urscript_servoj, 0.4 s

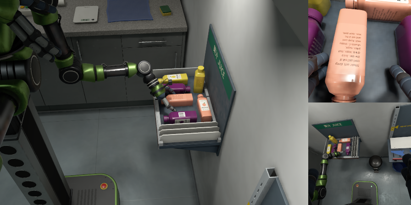R joints 89 90 139 -26 74 -24, 218 -250 1704, 63 20 -75, 11 -98 -17, 126, tips 0 -75 146, 12 74 147, -12 74 147. L joints 9 -1 87 53 -65 51, 588 201 956, 65 -1 -76, -1 -100 0, 95, tips 0 57 146, 12 -56 147, -12 -56 147. Torso joints 823. Base. Camera 400 -858 2090, 6 68 -73, 100 -9 0
servoj([1.5508, 1.5778, 2.4181, -0.4606, 1.2860, -0.4219]) # right
rq_move(0) # right
set_thumb([0.000, -0.075, 0.146]) # right
set_index([0.012, 0.074, 0.147]) # right
set_middle([-0.012, 0.074, 0.147]) # right
servoj([0.1508, -0.0242, 1.5190, 0.9177, -1.1301, 0.8876]) # left
rq_move(62) # left
set_thumb([0.000, 0.057, 0.146]) # left
set_index([0.012, -0.056, 0.147]) # left
set_middle([-0.012, -0.056, 0.147]) # left
set_torso([0.823])
set_base([0.000, 0.000, 0.0000])

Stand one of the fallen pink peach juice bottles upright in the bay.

servoj([1.5473, 1.5775, 2.4182, -0.4635, 1.2877, -0.4194]) # right
servoj([0.1503, -0.0227, 1.5116, 0.9196, -1.1257, 0.8829]) # left
rq_move(67) # left
set_thumb([0.000, 0.053, 0.146]) # left
set_index([0.012, -0.052, 0.147]) # left
set_middle([-0.012, -0.052, 0.147]) # left
